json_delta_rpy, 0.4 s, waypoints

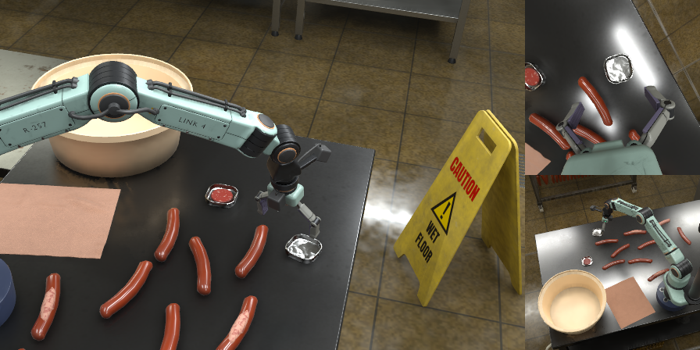R 258 -486 85, 23 -8 -97, -34 -94 -1, 92. Camera -684 -618 906, 78 15 -60, 23 -97 5

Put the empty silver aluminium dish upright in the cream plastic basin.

{"arm": {"position": {"x": 11.7, "y": -17.1, "z": -9.7}, "rotation": {"roll": -0.6, "pitch": -1.4, "yaw": -2.0}}}
